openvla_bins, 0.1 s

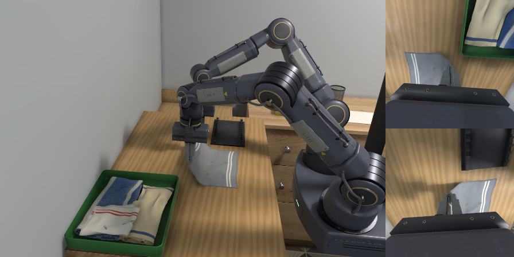R 24 9 1343, -2 89 45, 99 8 -11, 9. L -9 97 1149, -2 89 46, -99 -8 11, 2. Base. Camera 706, 2 -89 -46

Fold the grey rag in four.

131 128 128 128 127 129 13 132 129 128 128 127 129 0 128 128 128
